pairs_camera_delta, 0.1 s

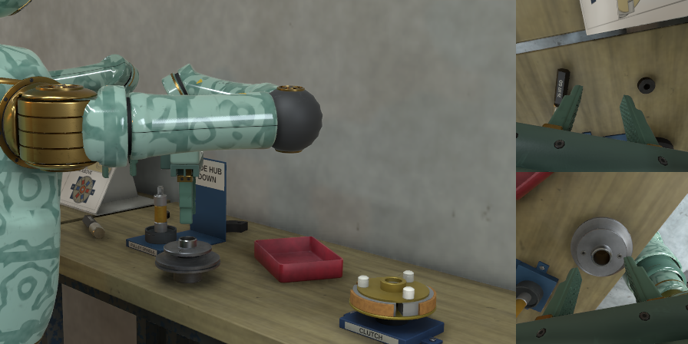R -121 69 1449, -1 98 19, 0 19 -98, 56. L -304 -2 1840, -1 98 19, 93 -6 37, 50. Base. Camera 472, 1 -98 -19

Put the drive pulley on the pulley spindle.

R: position x=+0 y=+13 z=+3 rotation rx=-0.1 ry=+0.0 rz=+0.0 | L: position x=+0 y=+0 z=+0 | base forward=+0 left=+0 turn_left=+0.0
